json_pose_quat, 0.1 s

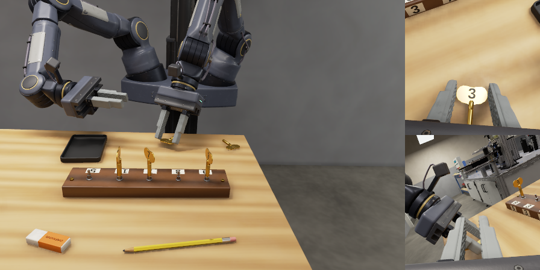R 624 -110 115, 24 97 3, 92 -21 -33, 16. L 625 4 29, 49 -23 -84, -41 -91 1, 39. Camera 1334 72 356, -91 2 -41, 0 100 7
{"right": {"position": [0.624, -0.110, 0.115], "rotation": [0.531, -0.611, -0.332, -0.484], "gripper": 0.016}, "left": {"position": [0.625, 0.004, 0.029], "rotation": [0.065, 0.938, -0.200, 0.276], "gripper": 0.039}}

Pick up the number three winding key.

{"right": {"rotation": [0.531, -0.612, -0.332, -0.484]}, "left": {"position": [0.624, 0.005, 0.050], "rotation": [0.112, 0.918, -0.221, 0.309], "gripper": 0.029}}
